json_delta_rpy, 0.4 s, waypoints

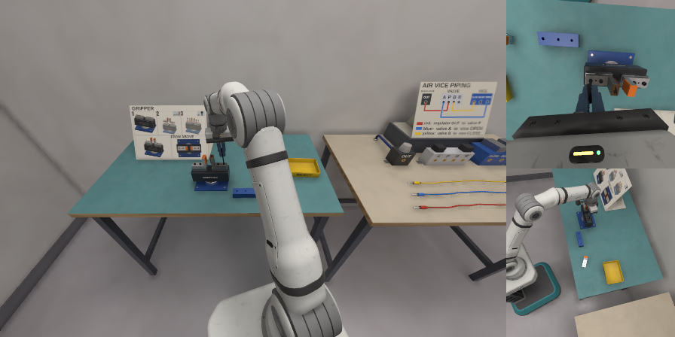R 670 70 182, 1 0 -100, 14 99 0, 4. Base. Head -17 41. Camera 4 126 669, 72 -21 -66, -29 -96 0

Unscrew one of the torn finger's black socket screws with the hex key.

{"arm": {"position": {"x": 0.8, "y": -2.2, "z": -1.2}, "rotation": {"roll": -0.1, "pitch": 0.0, "yaw": 51.2}, "grip": 0.00}, "base": {"forward": -0.2, "left": 0.0, "turn_left": 0.0}, "head": {"pan": 0.0, "tilt": -0.1}}
